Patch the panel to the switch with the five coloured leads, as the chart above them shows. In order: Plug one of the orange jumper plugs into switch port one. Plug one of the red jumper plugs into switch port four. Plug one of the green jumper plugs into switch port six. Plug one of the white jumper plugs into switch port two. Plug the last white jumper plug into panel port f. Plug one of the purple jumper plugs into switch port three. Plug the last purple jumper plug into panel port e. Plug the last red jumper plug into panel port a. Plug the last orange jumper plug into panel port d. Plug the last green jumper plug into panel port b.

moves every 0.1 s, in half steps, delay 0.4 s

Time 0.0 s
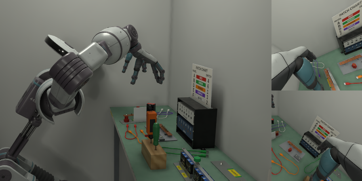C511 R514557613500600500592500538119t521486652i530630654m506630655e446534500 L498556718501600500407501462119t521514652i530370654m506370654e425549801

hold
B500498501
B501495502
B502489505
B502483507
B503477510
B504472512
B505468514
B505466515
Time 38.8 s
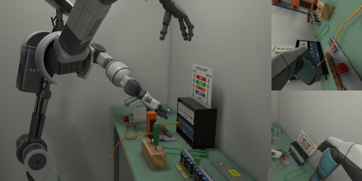C511 R545502594500600500585500552119t521486652i530630654m506630655e480460473 L542618672563568538446503584008t521462654i524422654m509446592e430534755

L451508528500460500500e500526496
L453506528500462500500
L451508528501462502500
L451508528503462501500
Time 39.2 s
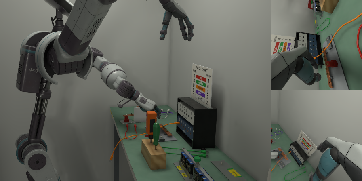C511 R545502593500600500585500552119t521486652i530630654m506630655e480460473 L531620678550568553426502567008t521462654i524422654m509446592e426542757

L454508529503460501500e507526491
L453508528501460502500e507524491
L455506529501462502500e505524491
L455512527501464502500e503528492
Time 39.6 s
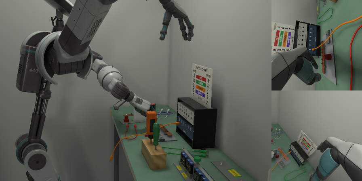C511 R545502593500600500586500552119t521486652i530630654m506630655e480460473 L521621684534569564411502545008t521462654i524422654m509446592e425547756

L460518525503466501500e505528491
L470526521503472501500
L479536513501478502500
L490544506501486502500
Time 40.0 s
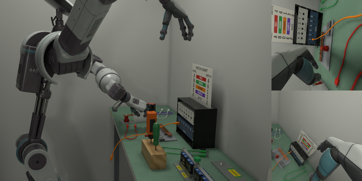C511 R545502593500600500586500552119t521486652i530630654m506630655e480460473 L510623690515569571402502520008t521462654i524422654m509446592e425552755

L498544501500492500500
L500534500
L500524500500498500500e507508495
Le506500498
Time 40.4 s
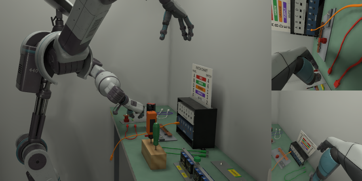C511 R545502593500600500586500552119t521486652i530630654m506630655e480460473 L502628695501569572400501500008t521462654i524422654m509446592e425558754

L500504500
hold
hold
Lt501501500i500499501
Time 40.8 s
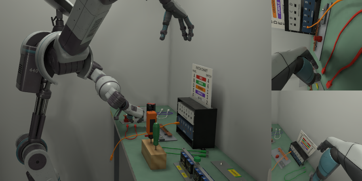C511 R545502593500600500586500552119t521486652i530630654m506630655e480460473 L502635695498569572400501496008t521462654i524422654m509446592e425563752

L500504500501496497500t501502500i500498501
L502508499500492494500
L502512499500490494500t500501500
L503512501
L500512500501498497500
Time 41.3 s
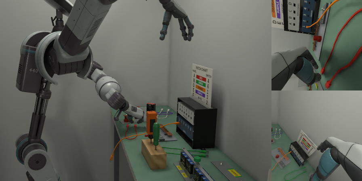C511 R545502593500600500586500552119t521486652i530630654m506630655e480460473 L502635695497569572400501496008t521462654i524421655m509446592e426563752

L500512500
L500512500
L500512500
L500514500
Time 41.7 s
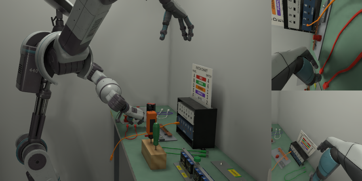C511 R545502593500600500586500552119t521486652i530630654m506630655e480460473 L502637695496569572401504490010t522464654i524420655m509446592e426566750

L500512500
L500510500
L500500500
Li500499500
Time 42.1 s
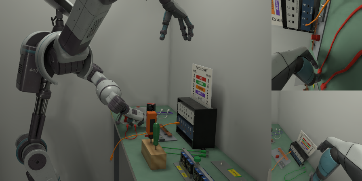C511 R545502593500600500586500552119t521486652i530630654m506630655e480460473 L502640695496569572401505490010t522464654i524420655m509446592e426567750

Li500500499
hold
Lt502500500
hold
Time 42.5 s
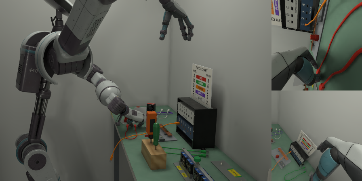C511 R545502593500600500586500552119t521486652i530630654m506630655e480460473 L502641695496569572401505490010t520464653i523420655m509446592e426568749

Lt501496500i500501501
L501502502498498501500t500494500i500503501
L501504502i500504501
Lt501494500i501506500
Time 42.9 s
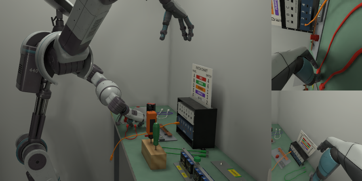C511 R545502593500600500586500552119t521486652i530630654m506630655e480460473 L502641695496569572401505490010t521464653i523420654m509446592e426568750

Lt501495500i501508500
L498504501498500501500t500495500i501509499
Lt500494500i501510499
Lt501491497i502514496m500500499
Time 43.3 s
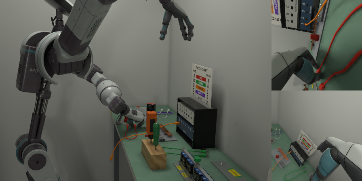C511 R545502593500600500586500552119t521486652i530630654m506630655e480460473 L502641695495569572401504489005t521459654i523422656m509446592e426568750

L498502501t502481492i504523491m500500496
L498498501t504472488i506533486
L498490501i506531486m500500496
L501480502m500500496
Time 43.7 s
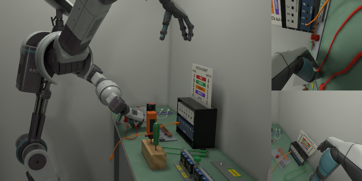C511 R545502593500600500586500552119t521486652i530630654m506630655e480460473 L502640695496570571401505489000t521456654i523424657m509446592e426568750

L500472500t503478492i504525490m500500496
L500470500t503484495i503518494m500500496
L499470498t502487496i502515495m500500496e504482505
L500474500m500500496
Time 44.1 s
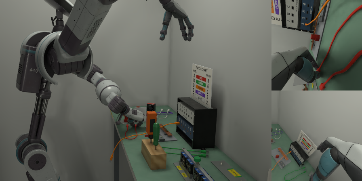C511 R545502593500600500586500552119t521486652i530630654m506630655e480460473 L502640695495570571401504489000t521454653i524427656m509446588e425568750

L500482500m500500496
hold
Lt503486496m500499498
hold
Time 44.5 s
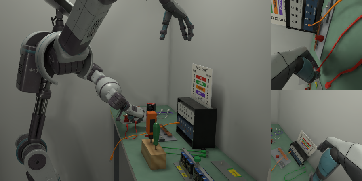C511 R545502593500600500586500552119t521486652i530630654m506630655e480460473 L502634695495570571401504489000t521455653i524427656m509446583e425565751

hold
L502492499
L501480497502502499500
L499462492502504499500
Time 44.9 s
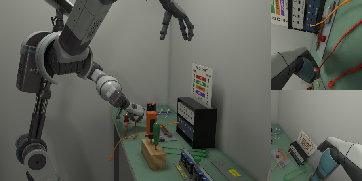C511 R545502593500600500586500552119t521486652i530630654m506630655e480460473 L502632695495570571401504489000t521455653i524427656m509445579e426564751

L498450484500508500500e509472505
L499434470500512500500e514464503
L498424458502516499500e520462501
L495420444502522499500e526462496
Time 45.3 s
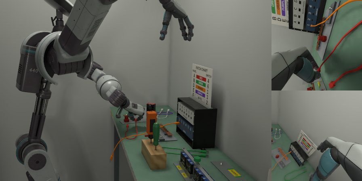C511 R545502593500600500586500552119t521486652i530630654m506630655e480460473 L502630695496570572401504490000t521455653i524427656m509444579e426563752

L495420433502526499500t503484495i503517495e534462493
L496422426502528499500e539464489
L499424423501528497500t503482494i503519493e543462483
L504430419501528497500t503479493i503522492e549464476
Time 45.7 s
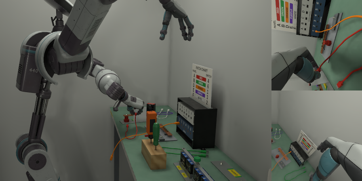C511 R545502593500600500585500552119t521486652i530630654m506630655e480460473 L502617690502569572400505498000t521455653i524427656m509444579e428557752

L507436415502530499500t503482494i503519493e553468472
L511444409502530499500t503484495i503516495m500499499e556472467
L514452406499532498500e557474464
L520462406499532498500t503486495i502515495e552476464
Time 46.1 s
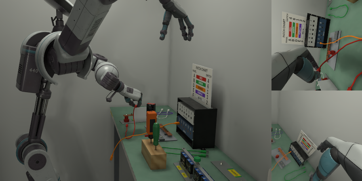C511 R545502593500600500586500552119t521486652i530630654m506630655e480460473 L502601675517568571402506517000t521455653i524427656m509445579e435549750

L522478409500532500500t503484495i502517494e546484464
L532492414497532499500t503482494i503519493e537490468
L538512418496534500500t504479493i504522492e528500474
L546534426496536500500t504476491i505524490e519512482
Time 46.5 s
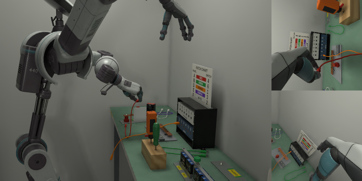C511 R545502593500600500586500552119t521486652i530630654m506630655e479460473 L505589657533567567408507538000t521455653i524427656m509444578e447543743

L552542436497536499500t504473490i504527489e507516491
L559552455496536500500t504471488i504530487e491514506
L563554475496536500500e476512520
L566560499496536500500t505472489i505529488e462508535
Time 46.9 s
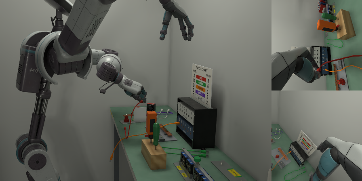C511 R545502593500600499586501552119t521486652i530630654m506630655e480460473 L511587638547567557418508557000t521455653i524427656m509444578e456541736

L569558517496536500500e454502540
L573560531494536500500e454498540
L575560537494536502500
L573560537496532501500t506472489i501530487
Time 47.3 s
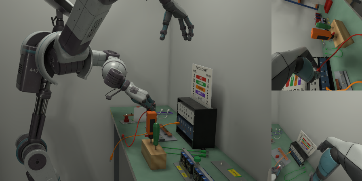C511 R545502593500600500586500552119t521486652i530630654m506630655e480460473 L523597627559568544435508575000t521455653i524427656m509444578e456543735

L570552534496528501500
L561550529496524501500
L555542525496518501500t508472489
L548536517498510501500
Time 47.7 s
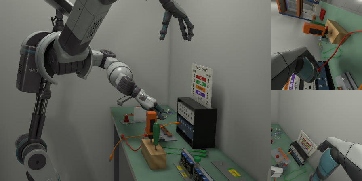C511 R545502594500600500586500552119t521486652i530630654m506630655e480460473 L538608631568569527455510589000t520454653i528427656m509444578e449543742

L542530513498506501500e516500485
L536526509t507475491i502527489
L531520507500502500500t507481493i501521492
L519518503t506487496i500515495
